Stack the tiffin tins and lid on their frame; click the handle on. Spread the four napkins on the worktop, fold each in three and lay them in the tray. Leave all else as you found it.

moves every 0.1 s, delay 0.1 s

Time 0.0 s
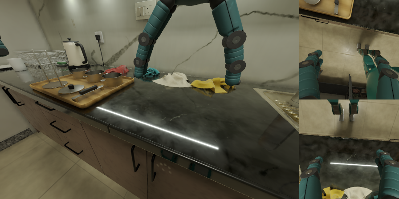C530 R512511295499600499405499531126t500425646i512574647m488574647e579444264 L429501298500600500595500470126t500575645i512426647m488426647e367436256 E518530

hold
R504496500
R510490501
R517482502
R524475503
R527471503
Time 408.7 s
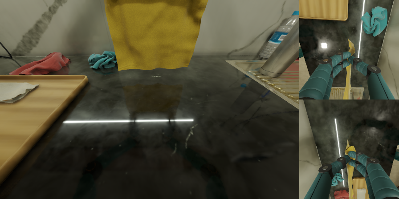C542 R532483338500600500500500400000t500495646i512506647m488505647e581439283 L476485339500600500501500600000t500506645i512496646m488496647e425442286 E500542

R500507515 L498507515
R499508518 L497509518500499501500
R499513518500501500500 L498513518
R499519515 L498517515
R500524503 L498523503
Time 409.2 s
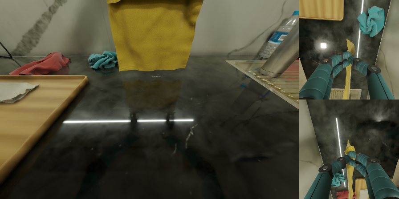C542 R531487345500600500500500400000t500495646i512506647m488505647e574441285 L475488346500600500500500600000t500506645i512496646m488496647e431444287 E500542

R501525489 L499525489
R501524480 L499524480
R501523477e524506495 L499523476
R501524477e522505495 L499523476
R501524477 L499523477
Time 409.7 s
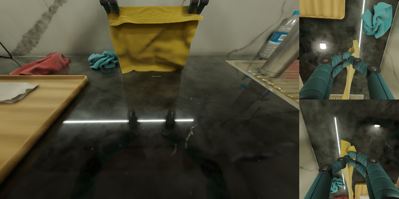C542 R531500340500600500500500400000t500495646i512506647m488505647e581447285 L475500341499600500500500600000t500506645i512496646m488496647e423450287 E500542

R502524476 L499524476499499500500
R502523476 L500523476
R501523476 L499523476
R501523476 L499524476
R501524476 L499524476
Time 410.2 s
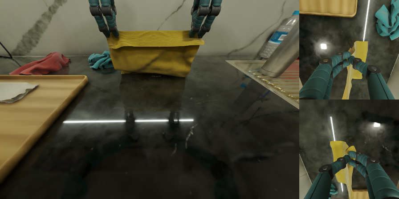C542 R531510328500600500500500400000t500495646i512506647m488505647e590451282 L475511330499600500499500600000t500506645i512496646m488496647e414455285 E500542

R501524476 L499524476
R501524476 L499523476
R501523476 L500523476
R502523476e509506496 L500523476
R501523476 L499523476
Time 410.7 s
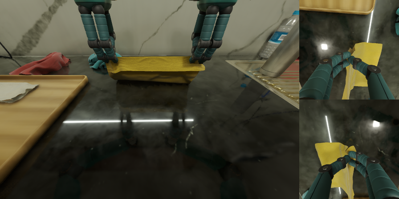C542 R531524315500600500499500400000t500495646i512506647m488505647e596456280 L475525316499600500499500600000t500506645i512496646m488496647e408461283 E500542

R501523476 L499523475
R501522475500500500500 L499522475
R501519472501500500500 L499519472500500500500
R501515470502500500500 L500515470501500500500e493504495
R501514471502500500500 L500514472502500500500e494504496
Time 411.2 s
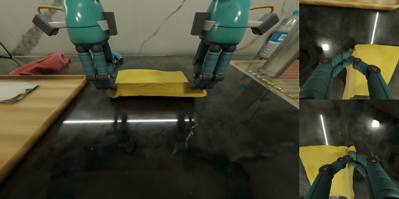C542 R531535302500600501500501400000t500495646i512506647m488505647e600460278 L475536302499600501500499600000t500506645i512496646m488496647e404466281 E500542

R501515476502500500500 L499514476502500500500e495506497
R501518488 L499518487501500500500
R501517500501500500500 L499517500501500500500
R501515504 L500514505501499500500
R501511503 L500511504
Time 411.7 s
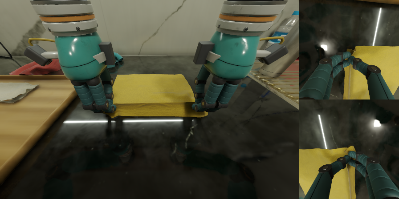C542 R531543293500600505500505400000t500495646i512506647m488505647e601465278 L475544294499600504500496600000t500506645i512496646m488496647e403470281 E500542

R501506502 L499506501
L499503500
hold
hold
hold
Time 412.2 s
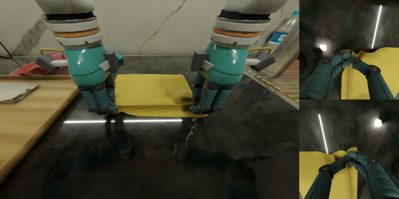C542 R531546295500600505500505400000t500495646i512506647m488505647e601467278 L475547296499600505499495600000t500506645i512496646m488496647e403472281 E500542

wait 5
L499501499
hold
hold
hold
R501501498t500523487i500482491
R501501497t500515491i500488494m500490495 L499501497t500487493i500509495m500509495
R501501495t500497497i500503498m500505499 L499501496t500504498i500494499m500494499
R501501494500500500500t500483499i500515499m500516500 L499501495t500516500i500483500m500483500
R501501494t500481500i500517500m500519501 L500501494t500519501i500481501m500481501
R500500495t500483501m500516501 L501500495i500484501m500484501
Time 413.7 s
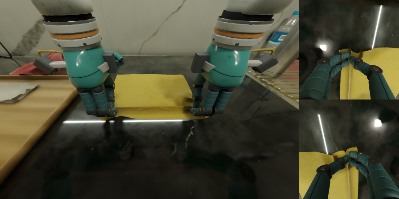C542 R531546293500600505500505400001t500491644i512509646m488509646e601467277 L475547294499600505499495600002t500510644i512491645m488491646e403472280 E500542

R500500495t500493500m500508500 L500500495
R500501495m500505500 L500501495t500502500i500494500m500494500
R500501495i500503500 L500501495m500495500
R500501495 L500501495i500497501
R500501496 L500501496t500496499i500501500m500501500
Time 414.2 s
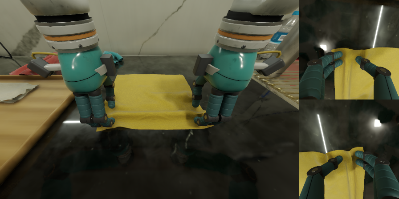C542 R531546291500600505500505400031t500475645i512523647m488524646e602467277 L475547292499600505499495600032t500524645i512476646m488476646e403473280 E500542

R500501496 L500501496t500490497i500507499m500508499
R500501495 L500501495t500483494i500513497m500514497
R500501495 L500501496t500503501i500499501m500500501
R500501495m500501501 L500500496
R500501495i500501500 L500500496
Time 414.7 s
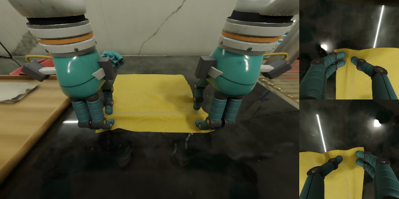C542 R531546288500600505500505400031t500476645i512524646m488524646e602467277 L475548289499600505499495600012t500513642i512484645m488484645e402473280 E500542

R500501496m500500501 L500501496i500495501m500495501
R500501497 L500502497i500496501m500496501
Ri500500501 Lm500496501
Li500496501m500496501
Lm500495501
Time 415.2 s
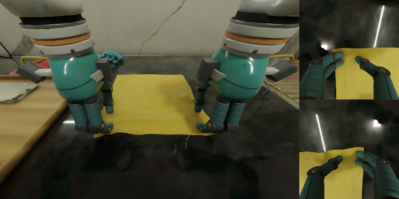C542 R531546287500600505500505400030t500476645i512523647m488522647e602467277 L475547288499600505499495600028t500523645i512478646m488478646e402473280 E500542

Rm500502501
R499497501m500502501 L500498500i500496502
R499492501m500503501 L500493500499501499500i500496502
R500486501499500501500i500499500m500501500 L500486501i500498501m500499501
R500481501m500499499 L500481501499500500500i500502499m500502500
R500481506498499500500 L500481506498500500500
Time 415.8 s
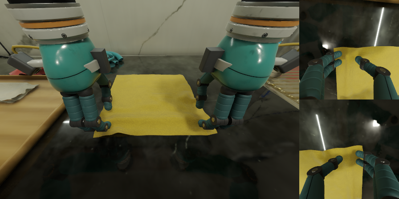C542 R531542287500600504499504400031t500476645i512524647m488524647e603465277 L475543288500600504500496600032t500524645i512474648m488474647e401471280 E500542

R500483512 L499483513
R499489520498500500500 L498490521499501500500
R499496527 L499496527499501500500
R499501530499500500500 L499500531
R500501532 L499501532499500500500
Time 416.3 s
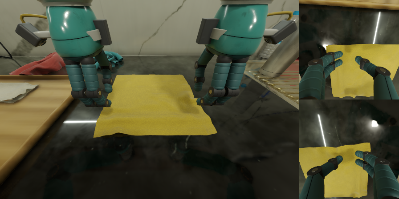C542 R531536295500600501500501400030t500476645i512523647m488523646e602461277 L474537296500600501501499600030t500524645i512476647m488476647e402467280 E500542

R499501532499500500500 L499501532
R499501532 L499501532
R499501531 L498501533500500500500
R500502531500500500500 L498501532499500499500
R500502528 L499501528
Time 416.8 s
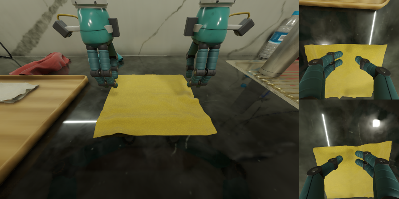C542 R530536315500600499500499400030t500476645i512523647m488523646e596463280 L473538316500600499501501600030t500524645i512476647m488476647e407468282 E500542

R500501523499500500500e488499506 L499501523500500500500
R499500517 L499501517
R499500512 L500501512
R500500506 L500500507
hold
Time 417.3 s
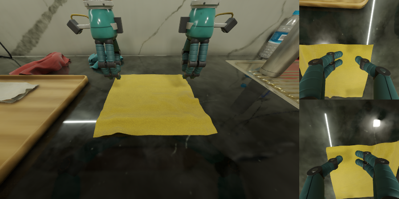C542 R530536325500600498500498400030t500476645i512523647m488523646e590464283 L473538326501600498501502600030t500524645i512476647m488476647e412469285 E500542

hold
R499510496 L499509495
R499519492 L498518492500499500500
R499523491 L498522491
R499519492 L498519493
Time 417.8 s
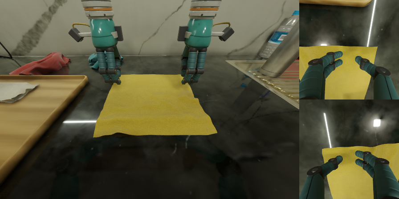C542 R530542323500600498500498400030t500476645i512523647m488523646e590466283 L472543324500600499500502600030t500524645i512476647m488476647e411471284 E500542

R499513495 L499512495
R500504498500500499500
L500500500499500501500
R500500500500500500500
L500501500500500500500
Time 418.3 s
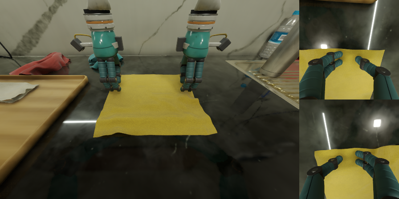C542 R530546321500600498500498400030t500476645i512523647m488523646e590469283 L472547323500600498500502600030t500524645i512476647m488476647e410473284 E500542

hold
hold
R500501500 L500501500
R500503500 L500502500
R500504500 L500503500
R500504500 L500504500t500501500
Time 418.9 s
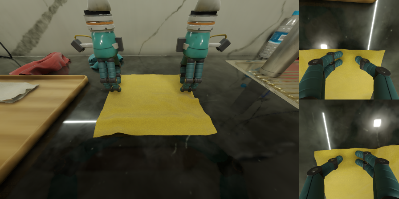C542 R530546321500600498500498400030t500476645i512523647m488523646e590469283 L472547323500600498500502600030t500523645i512476647m488476647e410474284 E500542

hold
Ri500501500
L500504500m500501500
Lt500501501
Rt500501501m500501501
Rt500503500i500498500m500498500
Rt500507498i500494499m500494499 Lt500502501i500501501
Rt500511497i500491498m500491498
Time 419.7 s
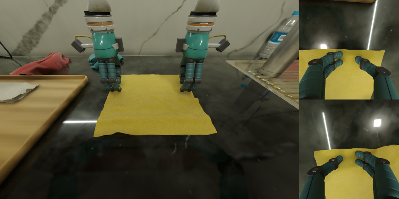C542 R529547321500600499500499400029t500476645i512522646m488522646e590469283 L472548323500600499500501600029t500523645i512477646m488477647e410474284 E500542

Rt500507498i500494499m500494499
Rt500502500i500498500m500498500
Rt500500501i500499501m500499501 Lt500498501i500504500m500504500
R501502500t500507498i500494499m500494499 L500503499t500496500i500506500m500505500
R501503499t500514494i500489496m500488496 L500503498t500495500m500505500
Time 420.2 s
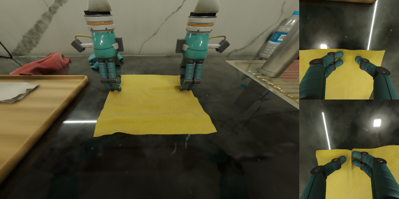C542 R529547321500600498500498400014t500484643i512515645m488515645e590469283 L472547323500600498500502600028t500523645i512478647m488478647e410474284 E500542

R501503498t500516493i500487496m500487496 L500503497t500495500i500505500m500505500
R500502498t500512495i500490497m500490497 L499503496t500495500i500505500m500505500
R500501498m500492498 L499503496t500496500i500505500m500505500
R500502497t500510496i500492497 L499503496t500496500i500505500m500505500
R500503497i500491497m500492497 L499503497t500496500i500505500m500505500
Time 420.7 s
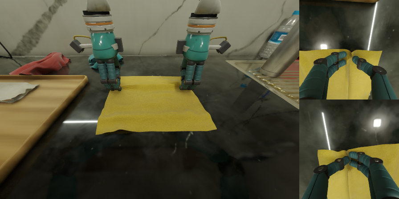C542 R530547320500600499500499400000t500493641i512507643m488507643e591470283 L472547321500600499500501600012t500516645i512487646m488486647e410474284 E500542

R500503497t500511496m500491497 L500503497t500496500i500505500m500505500
R500504497t500511495 L500504497t500496500i500504500m500505500
R500504496i500490497 L499504497t500496500i500504500m500505500
R501504496t500512494i500490496m500490496 L499504496t500496500i500504500m500505500
R501504496 L499504496t500501500i500505500m500506500
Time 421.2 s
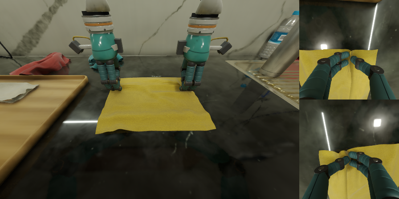C542 R529547318500600499500499400000t500494641i512506644m488506644e591470283 L472548320500600499500501600001t500511645i512493646m488493647e409474283 E500542

L499503497t500502500i500504500m500505500
R500504497 L499503497i500504500m500505500
R500504497 Lt500496499i500501499m500502499
R501503498 Lt500487495i500506496m500507495
Lt500480490i500512493m500513492
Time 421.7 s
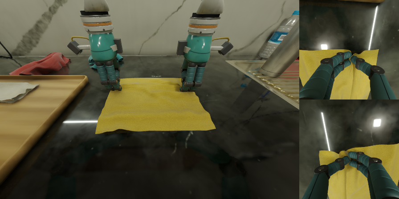C542 R529547317500600499500499400000t500493642i512506644m488506644e592469282 L472548319500600499500501600000t500512645i512498646m488498647e409474283 E500542

L499503499t500479489i500514492m500516491
Lm500516492
Li500513493
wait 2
R500500498 L499499499
R500497497 L499496498
R500492497i500490496 L500491497
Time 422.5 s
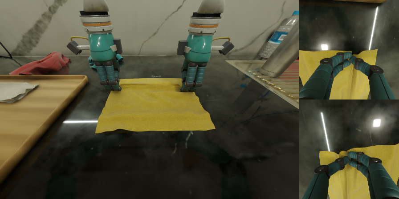C542 R529547317500600498500498400000t500494642i512506644m488506644e592469282 L472547318500600498500502600000t500509644i512498645m488497646e408474283 E500542

R501487497501500500500 L500488496501500500500t500481490
R501484495 L500485495
R500482493t500513494m500490496 L500483494
R500481492 L500482492
R500482491500501500500 L500483490500500501500
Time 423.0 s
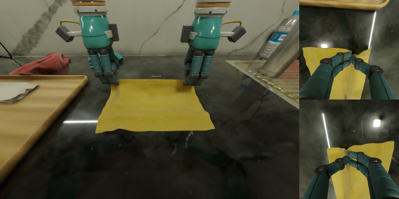C542 R530538314500600500500500400000t500494642i512506644m488506644e594465281 L472539316500600499500501600000t500509644i512498645m488497646e406470282 E500542

R500484489t500513493i500488495m500489495 L500484489
R500484488 L500484488500500500500
R500484488 L500484488
R500484488t500514493 L499485488
R500486489 L499487489
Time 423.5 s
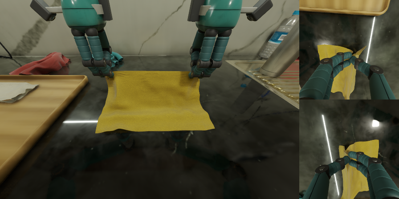C542 R530530308500600500499500400000t500494642i512506645m488506644e597460280 L472530310500600500500500600000t500509644i512498645m488497646e404464281 E500542

R500489491 L500489491
R500492493m500488495 L500492493
R500495495e500493499 L500495495
R500498498 L500498498
R500499500i500487494
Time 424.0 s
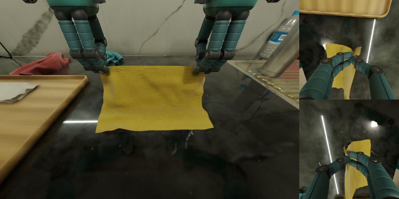C542 R529524304500600500499500400000t500494643i512506645m488506645e599456279 L472525306500600500500500600000t500509644i512498645m488497646e402461280 E500542

hold
hold
L500500500
Rm500488494
hold
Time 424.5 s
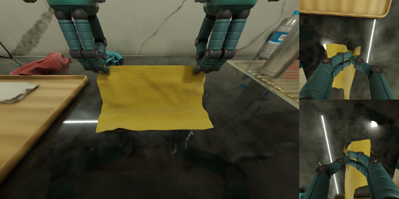C542 R530524304500600500499500400000t500494643i512506645m488506645e599455278 L472525306500600500500500600000t500509644i512498645m488497646e402461280 E500542

hold
hold
hold
hold
hold
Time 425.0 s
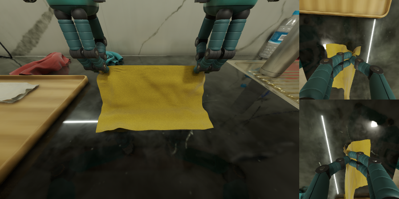C542 R530524304500600500499500400000t500494643i512506645m488506645e599455278 L472525306500600500500500600000t500509644i512498645m488497646e402461280 E500542

hold
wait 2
R500502497 L500502497
R500503495501500500500 L500503495501500500500
R500505492502499500500 L499505492502500500500
R500507489502499500500 L499507489
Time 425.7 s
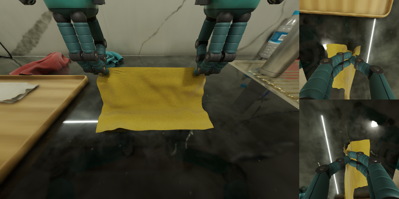C542 R529525302500600501500501400000t500494643i512506645m488506645e599456278 L472525304500600501500499600000t500509644i512498645m488497646e402461280 E500542

R501509487502500500500 L500509486502500500500
R501510486502500500500 L500511485
R500512484502500500500 L500512484502500500500
R500513485502500500500 L500513484502500500500
R500513486502500500500 L500513485502500500500
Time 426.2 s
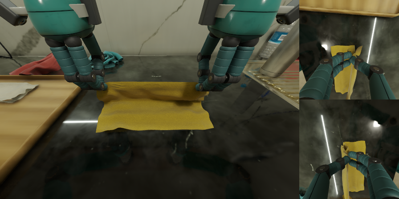C542 R529530294500600505500505400000t500494643i512506645m488506645e601458277 L472531296500600505500495600000t500509644i512498645m488497646e399464279 E500542

R500514486 L500514486
R500515486501500500500 L500514486501500500500
R501515487 L500515487
R501515488501500500500 L500515488501500500500
R500515488501500500500 L500515489501500500500e501507500
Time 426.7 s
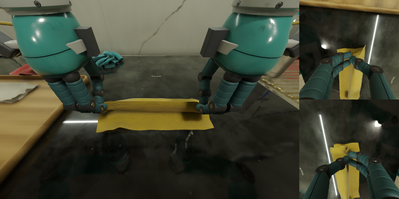C542 R530538287500600507500507400000t500494643i512506645m488506645e602463277 L472539289500600507500493600000t500509644i512498645m488497646e399469278 E500542

R500513490501500500500 L499514491e501505500
R500512492501500500500 L500511492501500500500e501506499
R500509494 L500508494
R500506496 L500506496
L500504498
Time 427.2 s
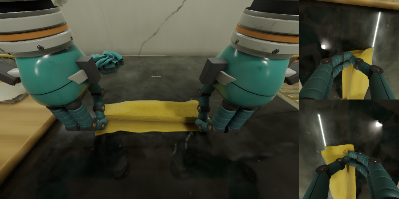C542 R530545282500600509500509400000t500494643i512506645m488506645e602467277 L472545284500600509500491600000t500509644i512498645m488497646e399473278 E500542

hold
R500500500
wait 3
R501499500 L499500500
hold
hold
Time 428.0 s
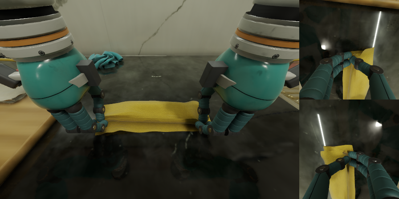C542 R530545282500600509500509400000t500494643i512506645m488506645e602468277 L472546284500600509500491600000t500509644i512498645m488497646e399473278 E500542

hold
R500500499t500512494i500490495m500490495 L500500499t500484492i500510495m500513494
R500500498t500501499i500500499m500500499 L500500498t500495497i500498499m500500498
R500500497t500488502i500512501m500512501 L500500497t500509500i500485501m500486500
R500500497499500500500t500483503i500515502m500516502 L500500496499499500500t500514501i500480501m500481500
R500500497t500483503i500515502m500516502 L500500497t500516502i500481502m500482501
R500500497t500491501i500508501m500508501 L500500497t500508501i500490501m500490501
